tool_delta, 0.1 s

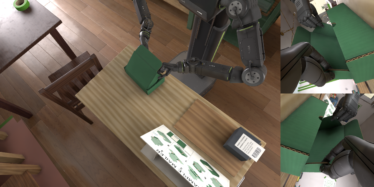R -128 967 649, -73 26 -63, 59 -22 -78, 0, tips 12 30 104, 15 40 104, 6 38 52, -9 36 47, -18 35 43. L -6 967 505, -74 26 -62, 67 22 -71, 0, tips 12 -29 103, 15 -39 104, 5 -38 52, -9 -36 47, -18 -35 43. Base. Camera 1071, -10 92 38, 99 11 0

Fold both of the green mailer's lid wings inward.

R500499500501500500500t501506498i501494497m500500501r500500500l500500500 L500501501500500500500t502487496i502514493m500500500r500500500l500500500 B500500500
